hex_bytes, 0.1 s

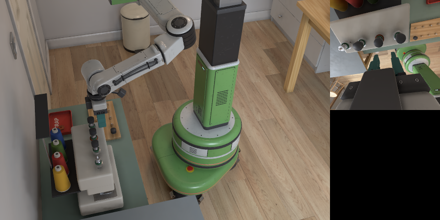R -237 1083 1091, 0 100 -1, -25 1 97, 35. Base. Camera 2128, 0 69 73, 100 0 0

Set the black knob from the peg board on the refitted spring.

7AF917859800800800A0A800800800
